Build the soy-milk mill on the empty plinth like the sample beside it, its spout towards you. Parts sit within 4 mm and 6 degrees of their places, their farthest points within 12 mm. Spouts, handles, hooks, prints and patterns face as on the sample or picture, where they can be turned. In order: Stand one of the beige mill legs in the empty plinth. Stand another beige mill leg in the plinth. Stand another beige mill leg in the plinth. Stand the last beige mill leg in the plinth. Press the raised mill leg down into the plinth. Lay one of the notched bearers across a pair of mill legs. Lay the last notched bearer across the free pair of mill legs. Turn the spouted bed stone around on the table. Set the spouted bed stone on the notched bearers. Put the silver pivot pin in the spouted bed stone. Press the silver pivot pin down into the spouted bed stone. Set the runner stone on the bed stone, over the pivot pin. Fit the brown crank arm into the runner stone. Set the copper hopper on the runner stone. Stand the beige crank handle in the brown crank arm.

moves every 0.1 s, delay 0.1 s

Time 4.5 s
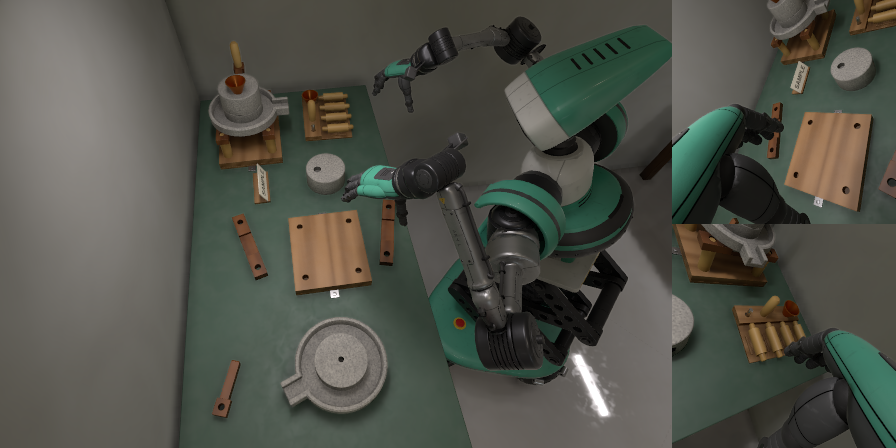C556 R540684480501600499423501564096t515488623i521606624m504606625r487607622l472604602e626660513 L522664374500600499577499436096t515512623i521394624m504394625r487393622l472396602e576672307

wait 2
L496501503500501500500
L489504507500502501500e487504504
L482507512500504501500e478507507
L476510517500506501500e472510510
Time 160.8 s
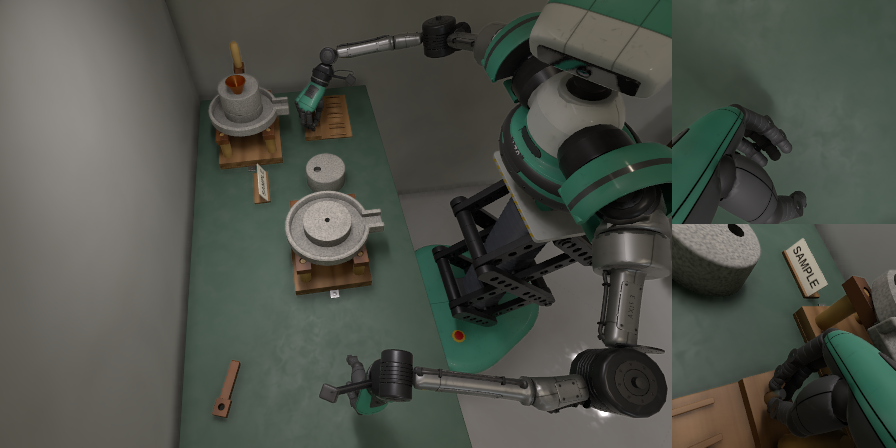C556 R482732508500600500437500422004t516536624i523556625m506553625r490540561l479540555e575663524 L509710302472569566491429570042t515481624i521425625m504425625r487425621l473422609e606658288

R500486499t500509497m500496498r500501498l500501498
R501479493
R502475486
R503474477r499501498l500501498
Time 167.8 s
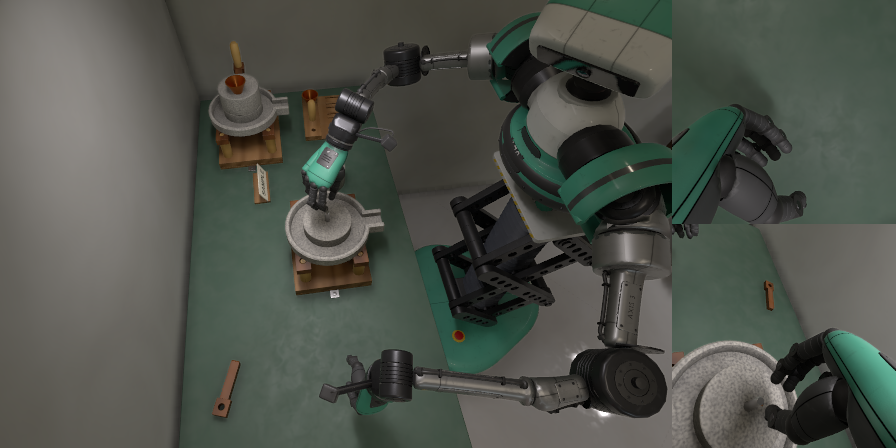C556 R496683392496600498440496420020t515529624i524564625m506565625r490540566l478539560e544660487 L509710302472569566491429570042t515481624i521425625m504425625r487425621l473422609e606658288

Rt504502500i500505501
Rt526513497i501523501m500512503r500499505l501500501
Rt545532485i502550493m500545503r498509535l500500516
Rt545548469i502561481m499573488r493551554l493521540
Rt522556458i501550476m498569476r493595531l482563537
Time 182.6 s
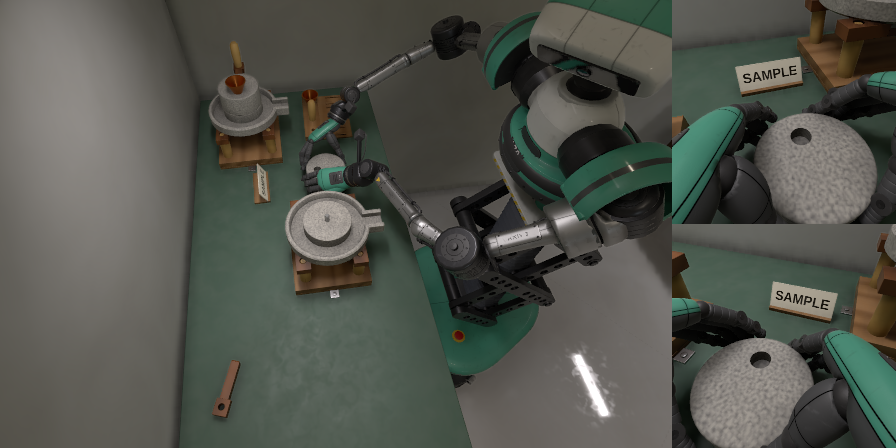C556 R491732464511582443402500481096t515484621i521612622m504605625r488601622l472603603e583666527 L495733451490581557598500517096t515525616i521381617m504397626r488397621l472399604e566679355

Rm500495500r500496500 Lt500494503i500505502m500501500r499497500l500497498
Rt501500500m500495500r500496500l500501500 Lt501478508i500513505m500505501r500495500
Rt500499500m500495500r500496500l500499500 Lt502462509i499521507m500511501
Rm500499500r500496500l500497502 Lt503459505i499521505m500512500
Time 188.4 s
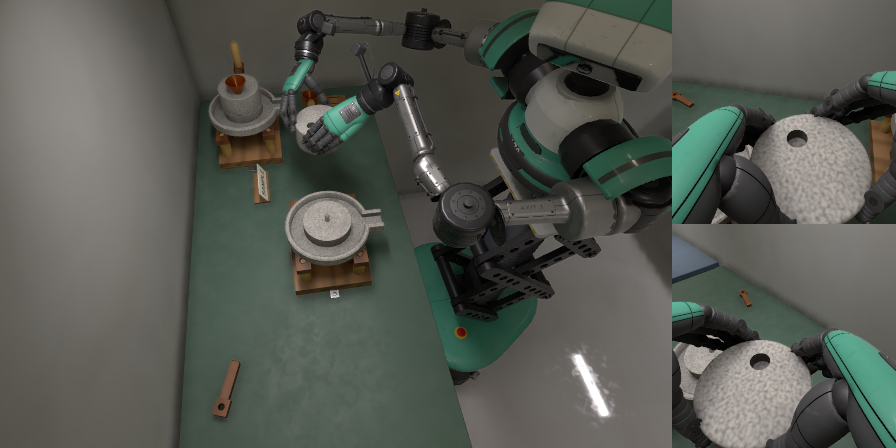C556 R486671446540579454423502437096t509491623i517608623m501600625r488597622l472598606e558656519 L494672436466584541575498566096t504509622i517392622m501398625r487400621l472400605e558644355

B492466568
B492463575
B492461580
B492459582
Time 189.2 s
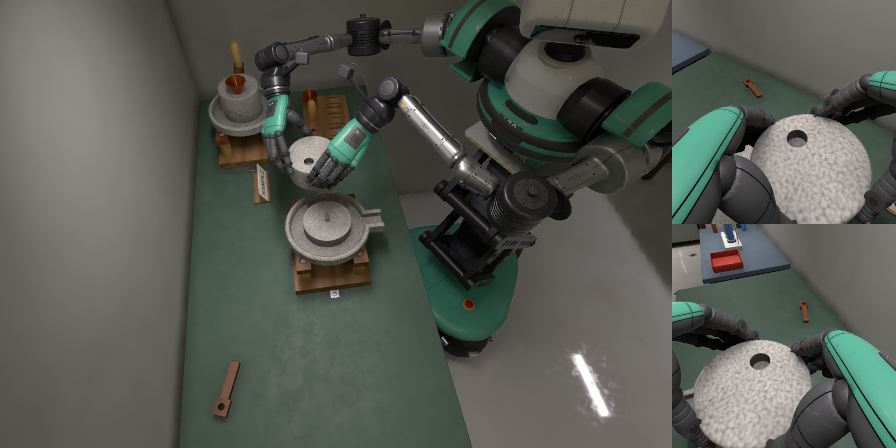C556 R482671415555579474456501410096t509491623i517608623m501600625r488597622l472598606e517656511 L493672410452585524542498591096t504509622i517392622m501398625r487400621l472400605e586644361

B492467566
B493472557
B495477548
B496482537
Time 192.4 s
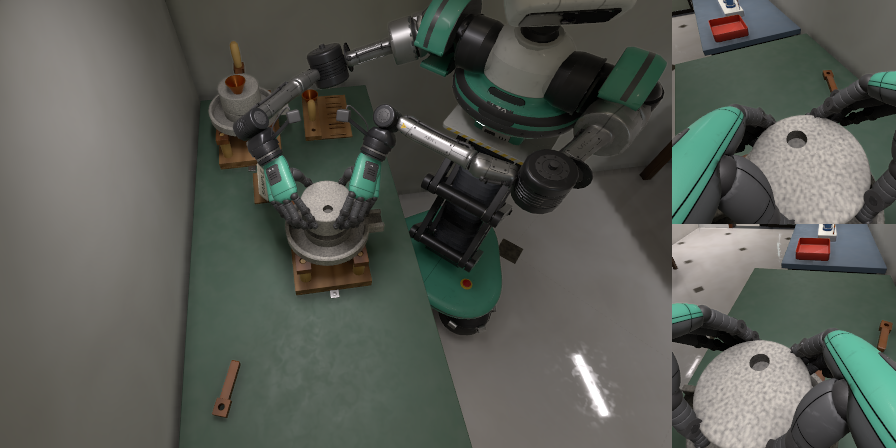C556 R488686391561579503501503400096t507492623i517607623m501599625r487597622l472598606e496661487 L501687392446584500495497600096t502509622i517392622m500397625r487400621l472400605e598645374

R511511501 L496507499
R510510501500496500500 L496505499
R510505501 L495500499
R510501501 L495497499
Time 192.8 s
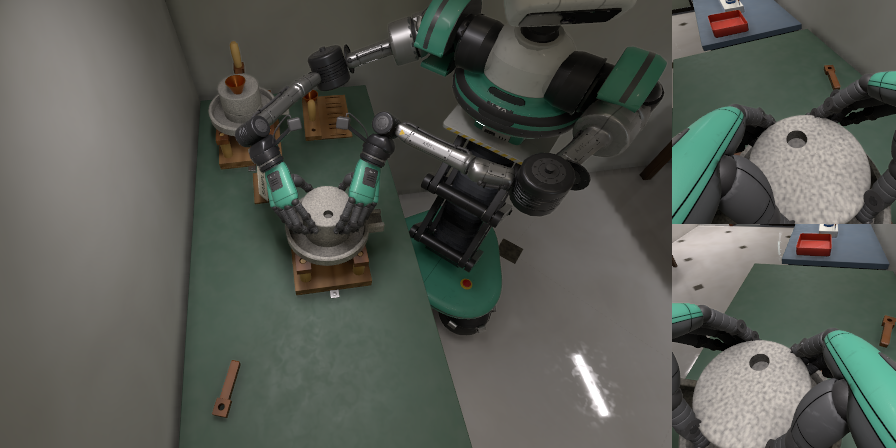C556 R488690391561579504502503400096t508492623i517606624m501599625r487597622l472598606e496662487 L501691392446584500495497600096t502509622i518392622m500397625r487400621l472400605e598647374

hold
hold
R508501501t504522503i501487504m502493500 L497497499t506479503i501511503m502510500
R506501501t499500500i500501500m500500501 L500497499t500500501i500499500m500500501
R503501501t500499500m500501500r500501500l500501500 L502497499t500501500i500499499m500499500r500499500l500499500
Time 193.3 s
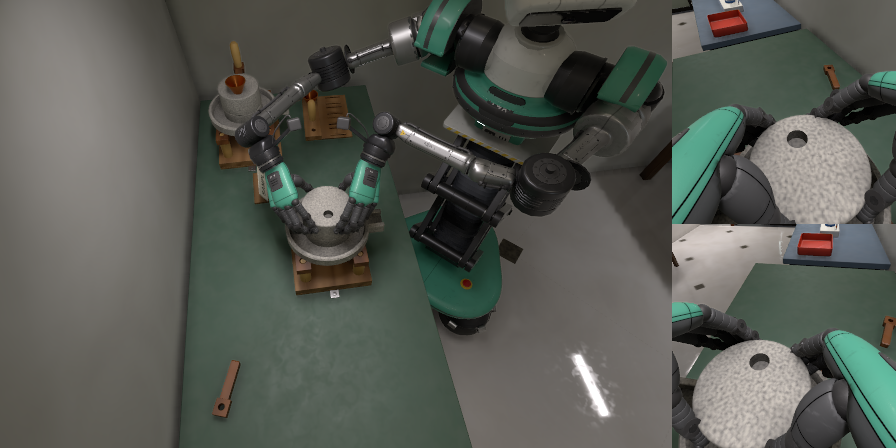C556 R488690391561579504503503400096t508491623i517606624m501600625r487597622l472598606e496662486 L501691392445584500495496600096t502509622i518392622m500397625r487400621l472400605e599647374

R501501501t500499500i500502499m500501500r500502500l500502499 L504497499t500501500i500498499m500498500r500498500l500498499
R500500501t500499500i500502499m500501500r500503500l500502499 Lt501500500i500498499m500498500r500497500l500498499
Rt500498499i500502498m500502500r500504500l500503499 Lt500501500i500497498m500497499r500496500l500497498
Rt503492497i502511494m501511497r500512497l500509494 Lt504508497i501490494m501492496r500487496l500491494
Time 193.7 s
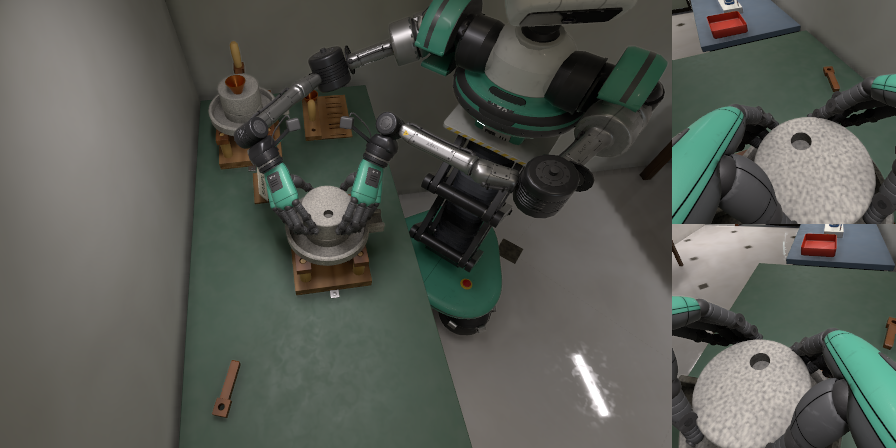C556 R488690391561579505505503400096t508488622i517609623m500602625r487600622l472599605e497662485 L502691392445583500496497600096t502513621i517390621m500395625r487398621l472399604e600647373

Rt505488495i504515489m502512495r500513496l500513491 Lt510516493i502487491m502489493r500487494l501491494
Rt503490495i505515487m503512494r500513494l500512492 Lt511514493i503490494m503490495r500488494l500491494
Rt502495497i503505494r500509495l500508494 Lt507506497i502497498
Rt502498499i501498501 Lt503498501i502501502l499496497
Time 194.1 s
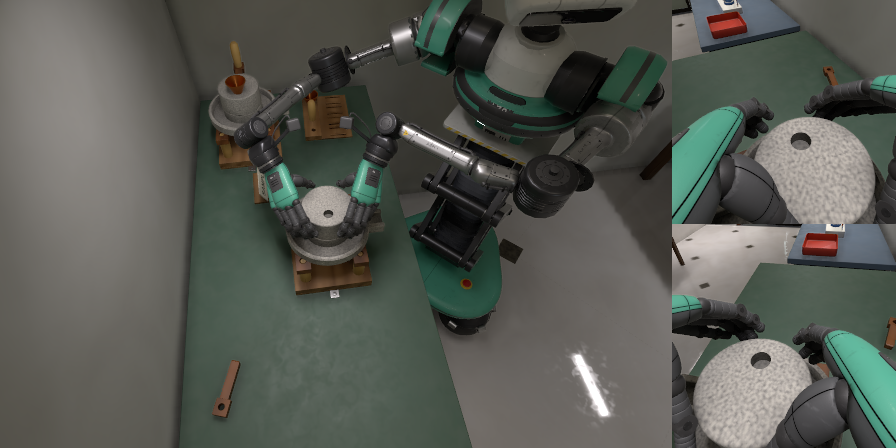C556 R488691392561579506505503400096t512477617i521623612m503615620r487614617l472613596e497662485 L502691392445583500496497600096t512527615i520377613m503383619r487383616l473391599e600647373

Ri500494505 Lt500497502i501503503l499496497
Rt502500499i500495505 Lt502497501i501504503l499496497
R500497500 L501496500i500505503l499496497e500495499
R500491500t501501500l499503497 L501489500i500503502e499492499
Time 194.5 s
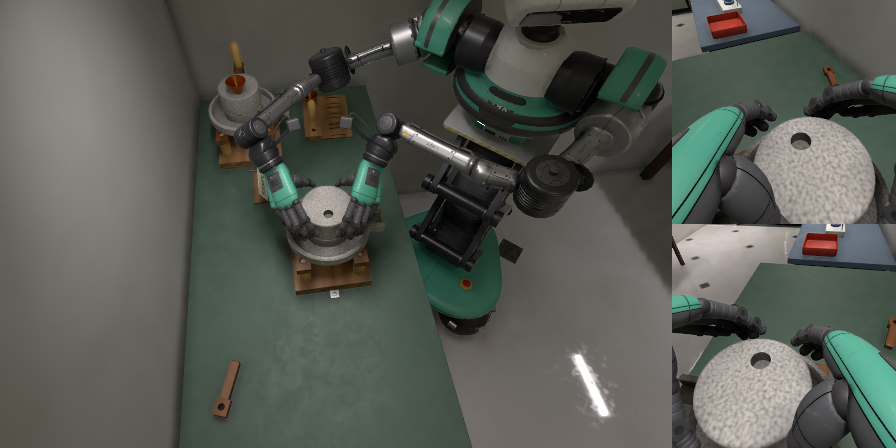C556 R488691392561579506505503400096t514476617i521618617m504617619r487618615l473611597e497662485 L502691392445583501496497600096t514524617i521381616m504382619r487382615l472388597e600647373

R500482500 L500481500e499489499
R500474500 L500474501
R500469500 L505474496500501499500
R501466500 L512481487500502498500
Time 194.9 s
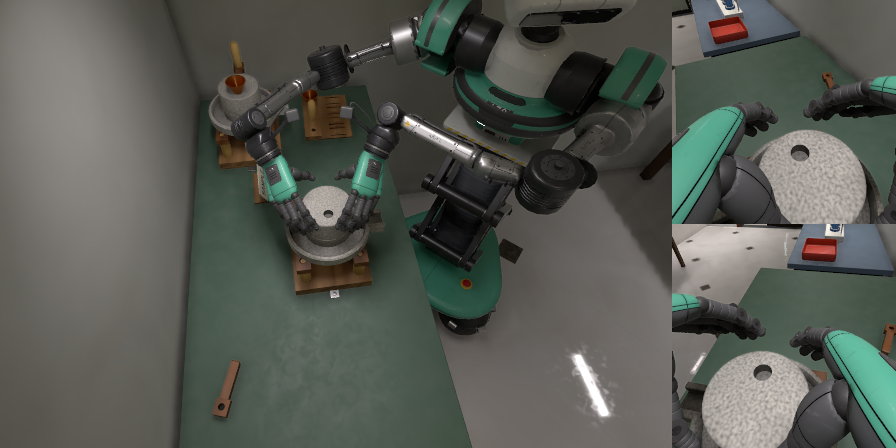C556 R488683391560579506505503400096t515477617i521617618m504617619r487618615l473612597e496660485 L502683392445583501496497600096t515523617i521383618m504382619r487382615l472386595e599644373

R501469500 L519491477500504496500
R501476500 L524499470500505494500e528496476
L527504465500506493500e532497475
R500500500 L528508464500506493500e534498476
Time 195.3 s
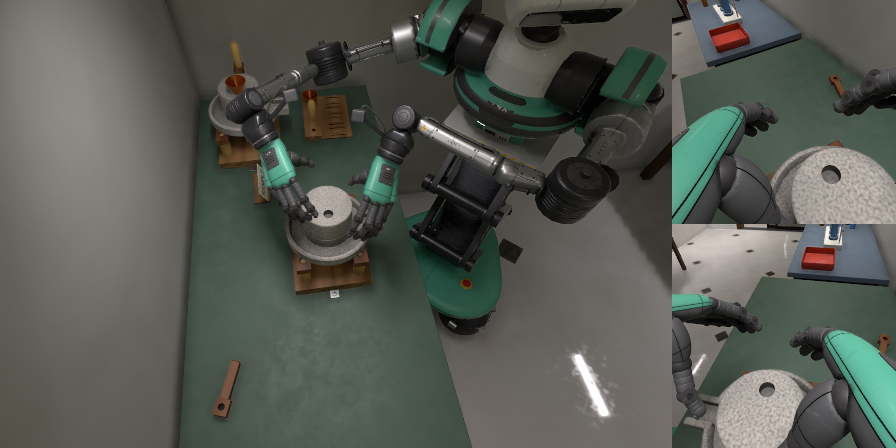C556 R488672392560580506505503400096t515477617i521617618m504617619r487618615l473612597e495657483 L510680382450587503502497600096t515523617i521383618m504382619r487382615l472386595e607641366

R500506500 L529510463500506493500e536501478
L530511462499506493500e538501480
L532512461499506493500e538500483
L533514461499507492500e538501485
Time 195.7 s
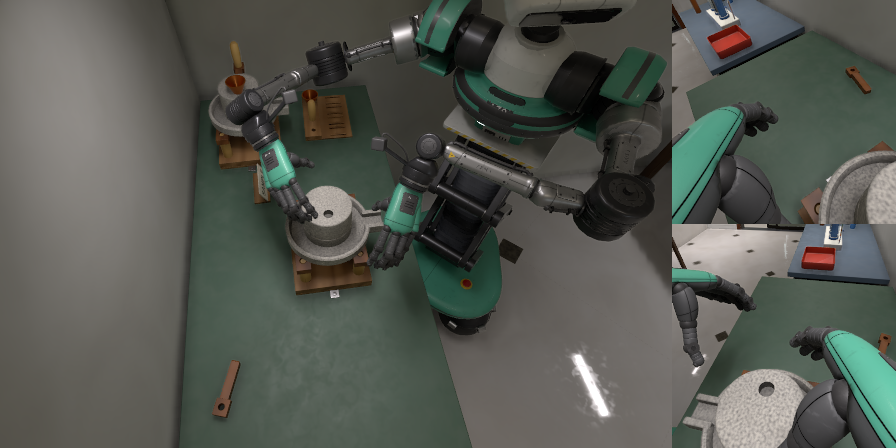C556 R488673392561579506505503400096t515477617i521617618m504617619r487618615l473612597e495657483 L523684367459591507511497599096t515523617i521383618m504382619r487382615l472386595e621641356

L533514460499507492500e538501488
L533515459499507492500e537501490
L533515458498507493500e536500493
L534516458498507492500e534501495
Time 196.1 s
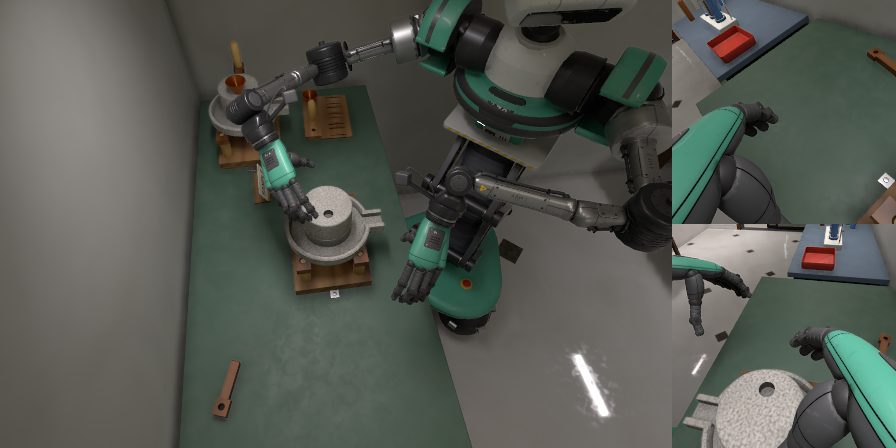C556 R488673392561579506505503400096t515477617i521617618m504617619r487618615l473612597e495657483 L537691350470595509520497598096t515523617i521383618m504382619r487382615l472386595e637641351

L533515459498507493500e533500497
L533517460498506493500e530501498
L533517460497506493500
L532517461497506493500
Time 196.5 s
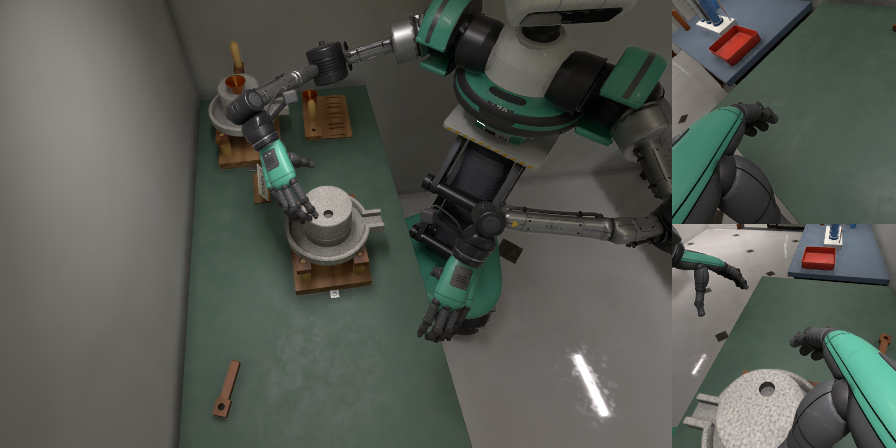C556 R488673392561579506505503400096t515477617i521617618m504617619r487618615l473612597e495657483 L551698334481598508529498596096t515523617i521383618m504382619r487382615l472386595e651642349

L531517462497507493500
L531518463497506493500
L530518464497506494500e516500502
L528519466497506494500
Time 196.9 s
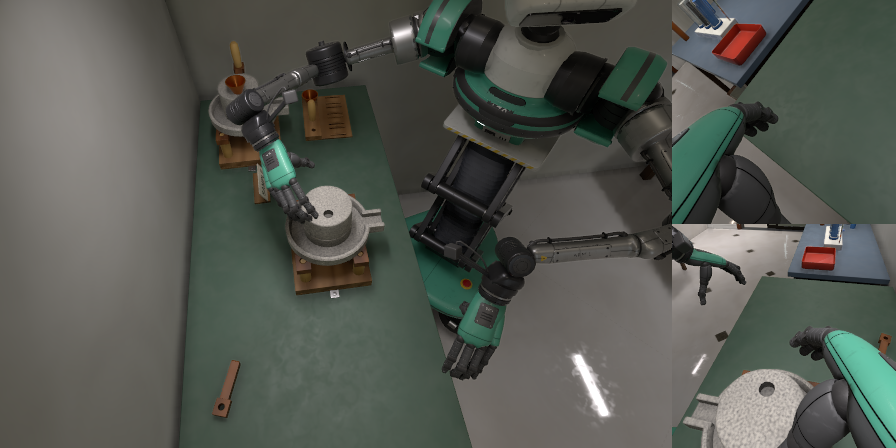C556 R488673392560579506505503400096t515477617i521617618m504617619r487618615l473612597e495657483 L564705318492600505538498592096t515523617i521383618m504382619r487382615l472386595e661643350

L526519468497505494500
L525522471497505495500
L519520477498504496500
L512517485
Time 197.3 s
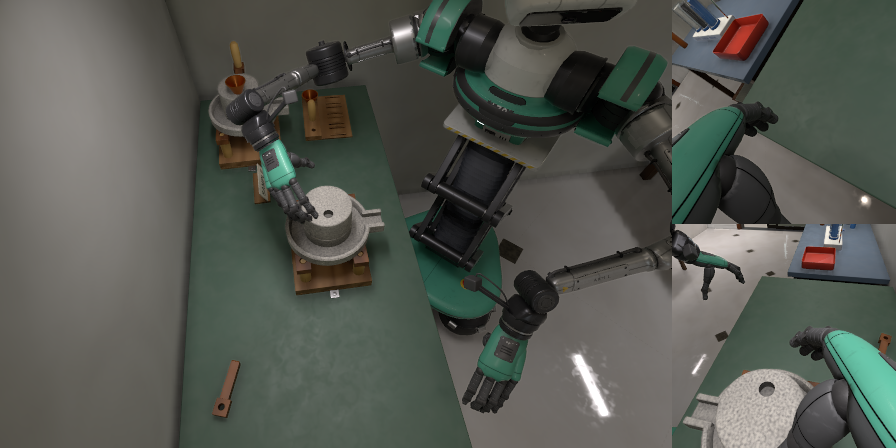C556 R488673392561579506505503400096t515477617i521617618m504617619r487618615l473612597e495657483 L575714305500600502546499589096t515523617i521383618m504382619r487382615l472386595e665644350

L505511493499501499500
hold
hold
L500499500
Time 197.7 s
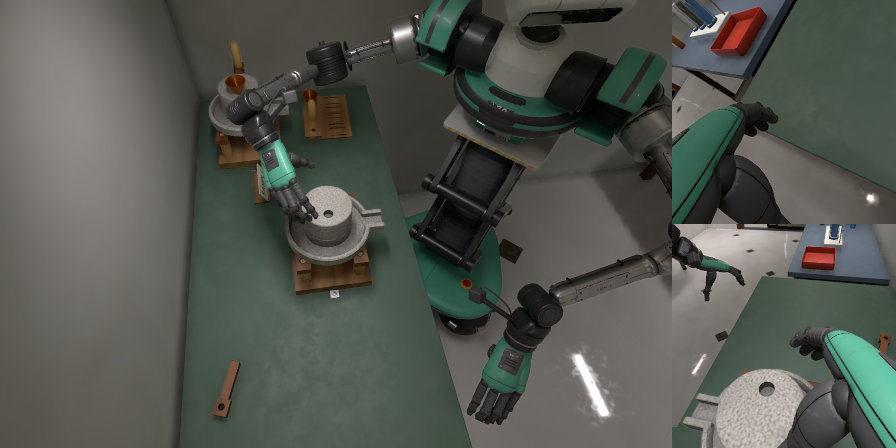C556 R488673392560579506505503400096t515477617i521617618m504617619r487618615l473612597e495657483 L577718302502600501547498588096t515523617i521383618m504382619r487382615l472386595e666646351

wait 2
Lt500498502i500503503m500502501r500501501
Lt500494504i500507505m500505503r500504502l500501501
Lt501491505i500510506m500509505r500508505l500505504
Lt500491504i500509504m500509505r500509505l500508506
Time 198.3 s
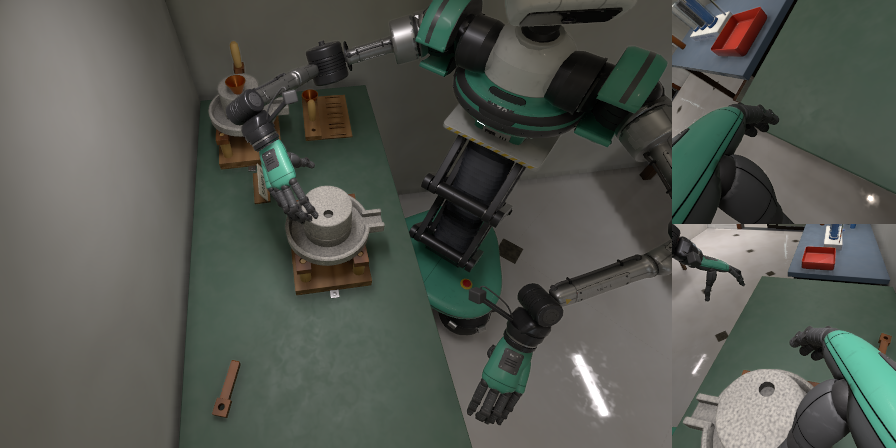C556 R488673392560579506505503400096t515477617i521617618m504617619r487618615l473612597e495657483 L577718302501600501547499588096t515520620i521387621m504386621r487384616l472386595e666646351

Lr500507504l500507505
Ll500505504
Lr500502501
hold
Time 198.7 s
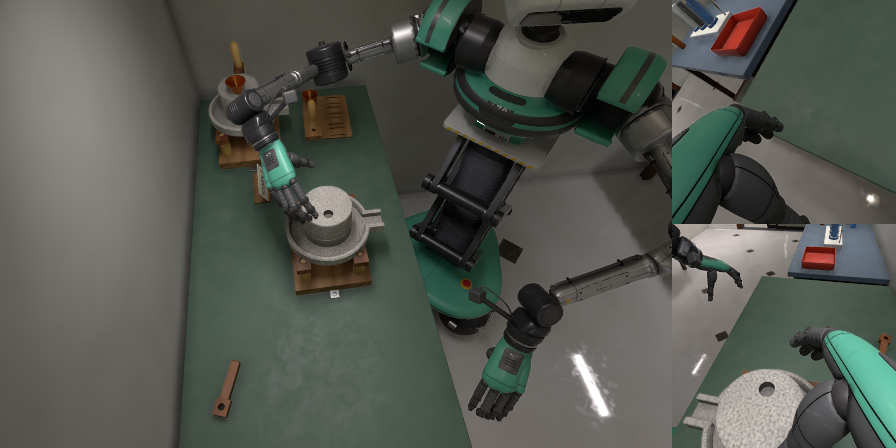C556 R488673392560579506505503400096t515477617i521617618m504617619r487618615l473612597e495657483 L577718302501600501547499588096t515513623i521394624m504393625r487392621l472394601e666646351

hold
B501502496
B503506488
B505510478
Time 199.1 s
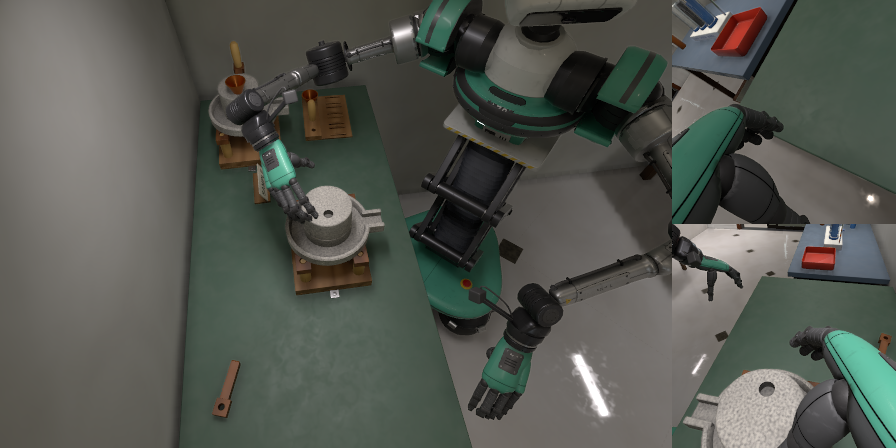C556 R488673392561579506505503400096t515477617i521617618m504617619r487618615l473612597e495657483 L577718302501600501547499588096t515512623i521394624m504393625r487393621l472397603e665646350

B507514468
B509519459
B512523450
B514526443
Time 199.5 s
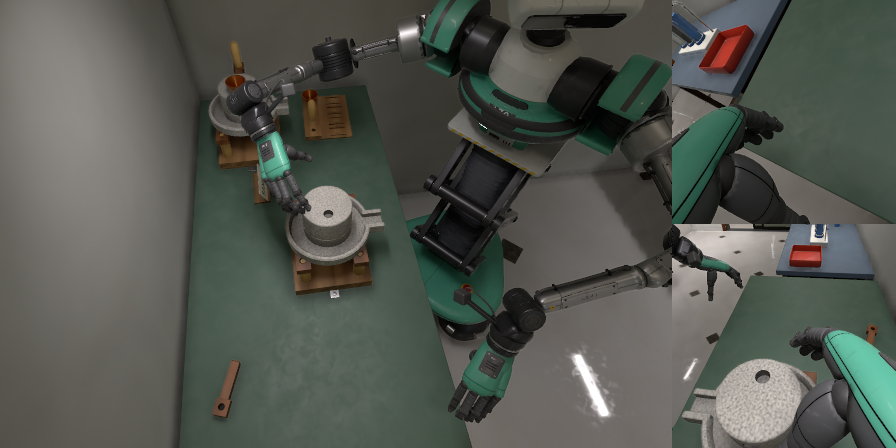C556 R485673397561579500497503400096t515477617i521617618m504617619r487618615l473612597e500657488 L566718300501600501554499584096t515512623i521394624m504393625r487393621l472397603e658646341

B516529436
B517532429
B519534423
B520536420
